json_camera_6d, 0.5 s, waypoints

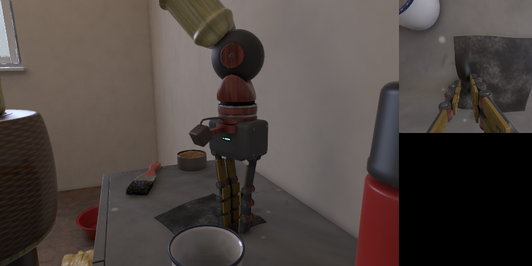R 67 152 478, 3 98 21, -67 -14 73, 20. Camera 272, -3 -98 -21
{"arm": {"position": [0.067, 0.152, 0.478], "rotation": [-0.741, 0.161, -0.652, -0.671, -0.138, 0.729], "gripper": 0.020}}

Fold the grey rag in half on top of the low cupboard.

{"arm": {"position": [0.065, 0.157, 0.480], "rotation": [-0.742, 0.160, -0.651, -0.670, -0.148, 0.727], "gripper": 0.005}}
